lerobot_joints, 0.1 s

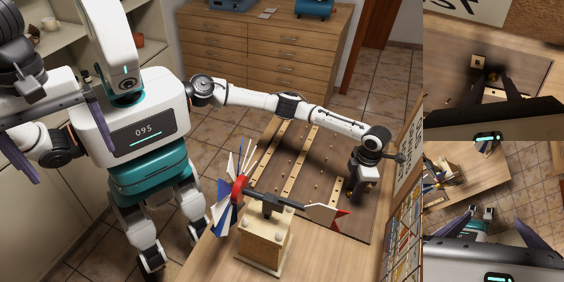R joints 166 23 -124 73 -27 115 -136, 331 -172 516, 0 0 -100, 0 -100 0, 128. L joints 57 57 -41 55 64 -96 40, 498 571 33, 0 0 -100, 78 -63 0, 46. Torso joints 377. Base. Camera 787 -107 888, -65 32 -69, 51 86 -8
{"right_j1.pos": 165.7, "right_j2.pos": 23.1, "right_j3.pos": -123.6, "right_j4.pos": 73.5, "right_j5.pos": -27.4, "right_j6.pos": 115.1, "right_j7.pos": -136.4, "right_grip.pos": 100, "left_j1.pos": 57.2, "left_j2.pos": 57.4, "left_j3.pos": -40.9, "left_j4.pos": 55.1, "left_j5.pos": 64.2, "left_j6.pos": -96.3, "left_j7.pos": 39.8, "left_grip.pos": 36, "t1.pos": 376.9, "forward.pos": 0.0, "left.pos": 0.0, "turn_left.pos": 0.0}

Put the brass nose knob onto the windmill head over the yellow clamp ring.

{"right_j1.pos": 165.7, "right_j2.pos": 23.1, "right_j3.pos": -123.6, "right_j4.pos": 73.5, "right_j5.pos": -27.4, "right_j6.pos": 115.2, "right_j7.pos": -136.4, "right_grip.pos": 100, "left_j1.pos": 56.1, "left_j2.pos": 57.0, "left_j3.pos": -40.8, "left_j4.pos": 54.6, "left_j5.pos": 64.2, "left_j6.pos": -95.0, "left_j7.pos": 39.7, "left_grip.pos": 36, "t1.pos": 376.9, "forward.pos": -0.1, "left.pos": 0.0, "turn_left.pos": 0.0}
